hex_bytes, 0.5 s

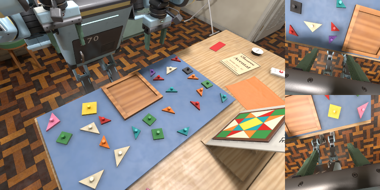R -233 307 459, 0 100 0, -80 0 -60, 73. L 69 375 593, 0 100 0, -80 0 -60, 73. Base. Camera 578, 3 78 63, 100 -4 0

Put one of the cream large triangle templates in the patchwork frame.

B23AF1B6D8037F8802CBB95E4B5BE9800800800CBB800800800
